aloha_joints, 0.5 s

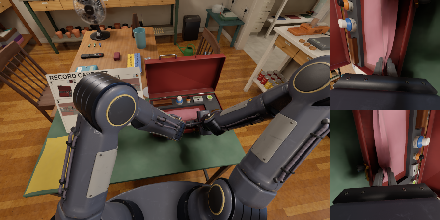R joints 18 27 8 133 -146 23 35, 445 -249 29, 58 0 -81, 81 1 58, 13. L joints -49 55 -3 107 -85 36 30, 445 -89 29, 58 0 -81, -81 0 -58, 13. Torso joints 468. Base. Head -9 52. Camera 47 -13 675, 61 -9 -78, -15 -99 0
[-0.863, 0.968, -0.059, 1.875, -1.476, 0.622, 0.528, 0.12, 0.311, 0.467, 0.147, 2.328, -2.549, 0.405, 0.613, 0.12, 0.468, 0.000, 0.000, 0.000, -0.149, 0.900]

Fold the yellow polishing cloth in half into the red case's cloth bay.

[-0.834, 0.852, 0.012, 1.913, -1.309, 0.671, 0.349, 0.12, 0.042, 0.319, -0.075, 2.355, -2.133, 0.256, 0.303, 0.12, 0.467, 0.000, 0.000, 0.000, -0.151, 0.901]
